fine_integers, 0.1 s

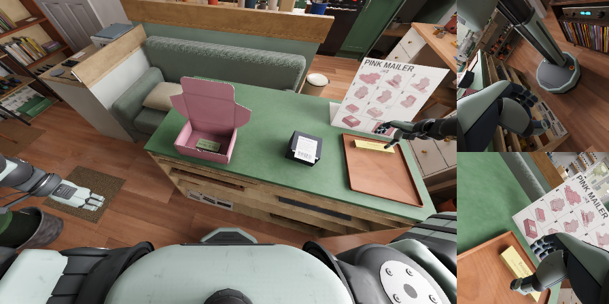R 493 -614 959, 0 2 -100, 100 -9 0, 63, tips 13 2 104, 18 77 105, 3 77 105, -11 78 102. L 251 467 917, 5 17 -98, 26 95 18, 36, tips 13 -15 104, 17 -64 105, 3 -64 105, -11 -64 102. Base. Head 0 57. Camera 123 -1 1440, 54 0 -84, 0 -100 0
49279,-61402,95901,-23061,-21150,-209,6282,1264,168,10448,1788,7713,10504,309,7709,10514,-1068,7771,10199,25127,46684,91724,4073,30799,2791,3642,1287,-1457,10419,1718,-6359,10493,345,-6360,10539,-1053,-6411,10216,0,0,0,-17,9992

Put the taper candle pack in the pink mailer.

50618,-62900,94493,-23466,-20780,-111,6237,1278,207,10425,1788,7650,10551,306,7692,10513,-1070,7754,10200,25136,46715,91714,4074,30795,2782,3629,1294,-1460,10419,1747,-6404,10512,353,-6421,10532,-1103,-6442,10257,0,5,-1,-16,9984
